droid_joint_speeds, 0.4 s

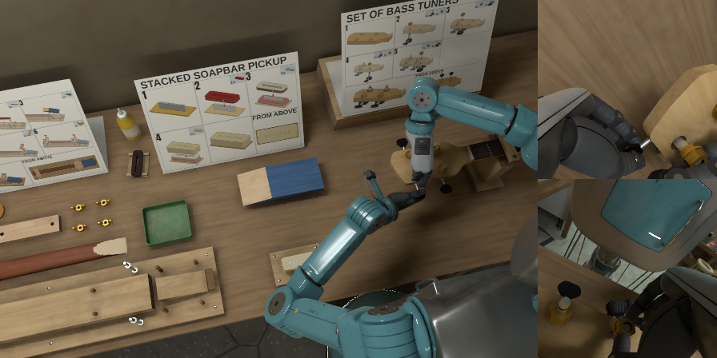R joints 90 -1 -92 54 122 -103 -105, 420 -5 166, -5 -11 -99, -96 27 2, 8, tips 17 30 107, 18 62 108, 6 43 68. L joints 22 32 -41 126 56 -67 154, 373 -4 132, 18 -98 -7, -5 -8 100, 0, tips 16 -39 124, 24 -55 125, 7 -53 124. Torso joints 359. Base. Camera 55 451 1273, 36 -7 -93, -20 -98 0

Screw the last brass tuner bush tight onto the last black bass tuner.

[-0.06, -0.01, -0.01, -0.03, -0.05, 0.03, -0.04, 1.00, 0.000, 0.000, 0.000, 0.000, 0.000, 0.000, 0.000, 0.000, 0.000, 0.00, 0.00, 0.00, 0.00, 0.00, 0.00, 0.00, 1.00, 0.000, 0.000, 0.000, 0.000, 0.000, 0.000, 0.000, 0.000, 0.000, 0.000, 0.000, 0.000, 0.000]
